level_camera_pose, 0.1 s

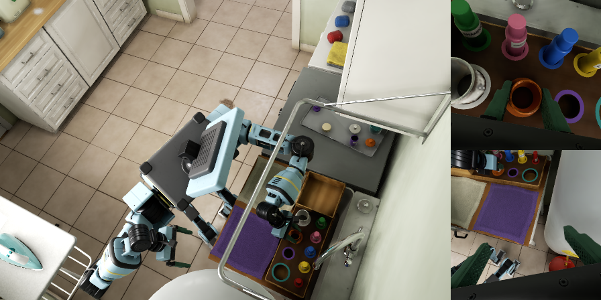R -344 1279 306, 58 82 0, 0 0 -100, 110. L 61 1523 402, 51 82 -26, -45 0 -90, 42. Base. Camera 1596, -14 87 48, 99 16 0
R414820326558582500500500400110 L515881351551582474455500410042 B500500500

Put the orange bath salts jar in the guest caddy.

L515881351551582474455500410054
